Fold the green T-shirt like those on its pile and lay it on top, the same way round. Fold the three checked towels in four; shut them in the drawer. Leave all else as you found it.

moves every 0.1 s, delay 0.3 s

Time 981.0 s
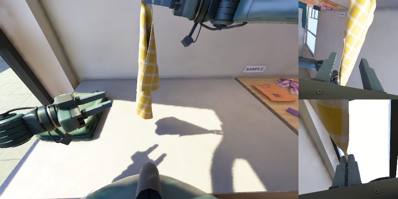C542 R493499351402488513487500401002e596504286 L465562320581509558442500581046e362549242 E500541

hold
L504500503500499500500
L508500505500499500497
L514499508500499500500
L518501510500498500500e506521523
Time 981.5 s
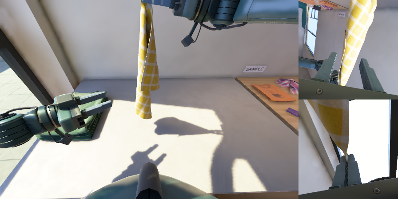C542 R493499351402488513487500401002e596504286 L465562320581509558442500581046e362549242 E500541

L521501511500498500497e509527526
L521502510500499500495e511527525
L521500510500499500500e513524526
L520500510e515522525
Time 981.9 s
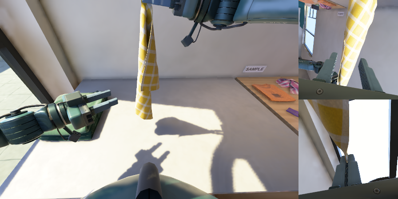C542 R493499351402488513487500401002e596504286 L471562324580508560440500580040e365558252 E500541

L519500510500498500500e515520523
L516501509500498500497e515517520
L513500506e511513515
L509500504e508508510
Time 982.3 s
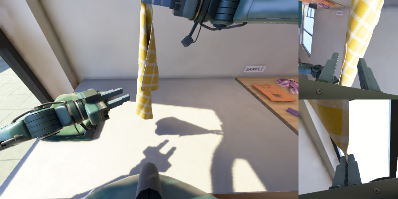C542 R493499351402488513487500401002e596504286 L480562328579508561439500579038e370567262 E500541

Le505504505
L501500501
hold
hold
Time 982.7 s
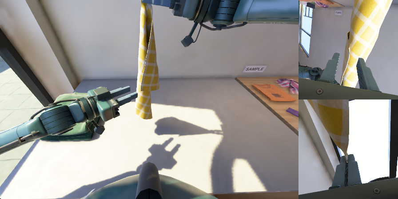C542 R493499351402488513487500401002e596504286 L485562330578508562438500578035e374571267 E500541

hold
L502500502
L505501504500500500497
L508502506
L509502508
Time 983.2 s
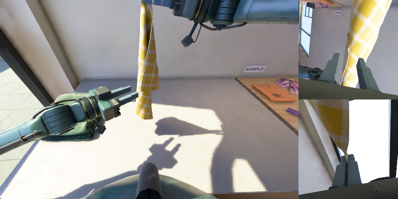C542 R493499351402488513487500401002e596504286 L485562330578508562438500578035e374571267 E500541

L510502509
L511502508
L511502508
L511502508500500500497
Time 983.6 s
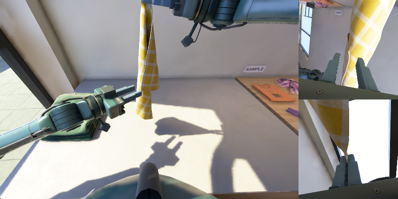C542 R493499351402488513487500401002e596504286 L488563333578508562438500578032e377573270 E500541

L510502507
L508502507
L506501505
L504501503
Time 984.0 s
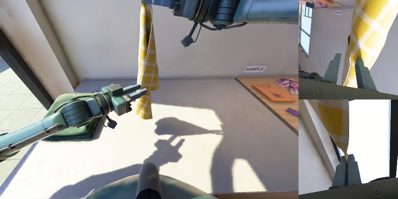C542 R493499351402488513487500401002e596504286 L494564337578508562438500578029e383577276 E500541

L502500502
L501500501
hold
hold
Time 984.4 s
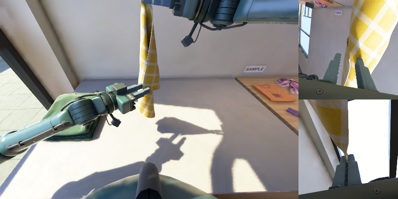C542 R493499351402488513487500401002e596504286 L496564338578508562438500578029e385578277 E500541

hold
hold
L500500499
hold
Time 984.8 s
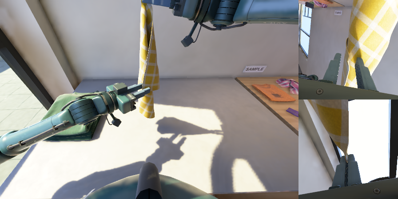C542 R493499351402488513487500401002e596504286 L496564339578508562438500578029e385578278 E500541

hold
hold
hold
hold
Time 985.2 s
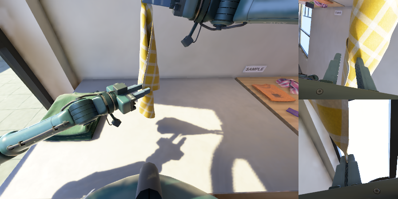C542 R493499351402488513487500401002e596504286 L496564338578508562438500578029e385578277 E500541

L500500500500500500488
hold
hold
hold
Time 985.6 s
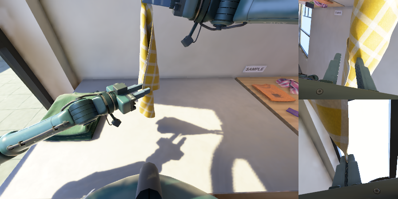C542 R493499351402488513487500401002e596504286 L496564338578508562438500578025e385578277 E500541

hold
hold
L500500500500500500483
hold
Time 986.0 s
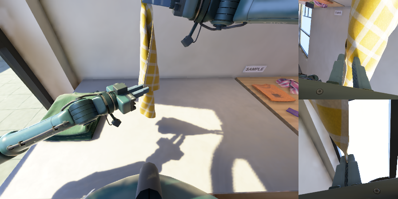C542 R493499351402488513487500401002e596504286 L496564338578508562438500578017e385578277 E500541

hold
hold
hold
hold
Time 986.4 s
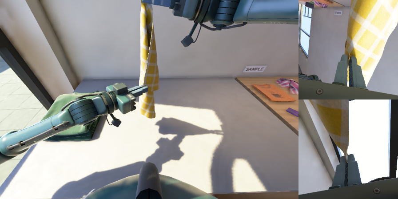C542 R493499351402488513487500401002e596504286 L496564338578508562438500578002e385578277 E500541

hold
hold
hold
hold
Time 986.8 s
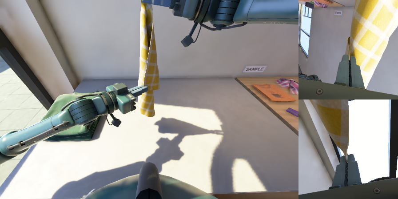C542 R493499351402488513487500401002e596504286 L496564338578508562438500578002e385578277 E500541

hold
hold
hold
hold
